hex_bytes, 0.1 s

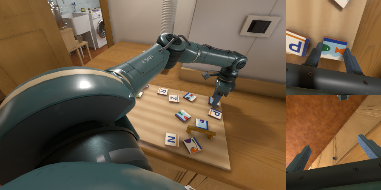R 371 142 -200, 0 100 0, -50 0 86, 110. L 358 432 456, 0 100 -1, 41 1 91, 49. Base. Head 60 41. Camera 1365, 0 66 75, 100 0 0

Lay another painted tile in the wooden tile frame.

8008008008008008000008337E877A8017FF7E29E6800800800800800
